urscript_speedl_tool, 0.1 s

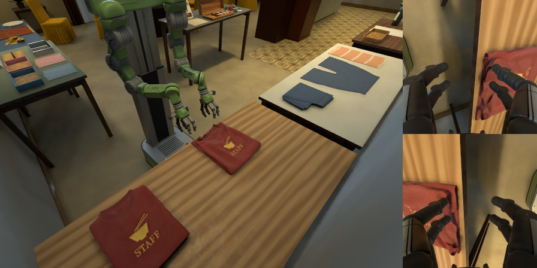R -99 836 863, 30 90 -32, -62 44 65, 75, tips 19 -45 147, 18 45 147, -18 45 147, -18 -45 146. L 52 834 1003, 31 90 -32, 62 -44 -65, 74, tips 18 45 147, 18 -45 147, -18 -45 147, -18 45 147. Base. Camera 1694, -1 71 70, 100 2 0

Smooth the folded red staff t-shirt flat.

speedl(in_tool([-0.004, -0.050, 0.051, 0.46, -0.01, 0.00]), a=5) # right
rq_move(92) # right
set_thumb([0.000, 0.032, 0.000]) # right
set_index([0.000, -0.030, 0.000]) # right
set_middle([0.000, -0.025, 0.000]) # right
set_ring([0.000, 0.030, 0.000]) # right
speedl(in_tool([0.001, 0.055, 0.059, -0.37, -0.01, 0.00]), a=5) # left
rq_move(92) # left
set_thumb([0.000, -0.031, 0.000]) # left
set_index([0.000, 0.025, 0.000]) # left
set_middle([0.000, 0.031, 0.000]) # left
set_ring([0.000, -0.030, 0.000]) # left
set_base([0.000, 0.000, 0.00])
